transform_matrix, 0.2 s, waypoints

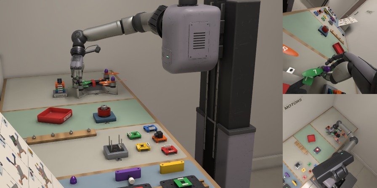R 359 -433 74, 0 0 -100, 35 94 0, 17, tips 12 25 104, 21 56 105, 1 51 104, -8 35 49. Base. Camera 571 1147 523, -28 -91 -31, -95 30 -1
matrix: -0.937 0.348 0.000 0.359 0.348 0.937 -0.001 -0.433 0.000 -0.001 -1.000 0.074; gripper: 0.017; thumb: 0.012 0.025 0.104; index: 0.021 0.056 0.105; middle: 0.001 0.051 0.104; ring: -0.008 0.035 0.049
base: 0.000 0.000 0.000

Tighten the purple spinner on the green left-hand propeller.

matrix: -0.964 0.266 0.000 0.360 0.266 0.964 -0.001 -0.433 0.000 -0.001 -1.000 0.075; index: 0.020 0.056 0.105; middle: 0.002 0.052 0.104; ring: -0.008 0.035 0.050
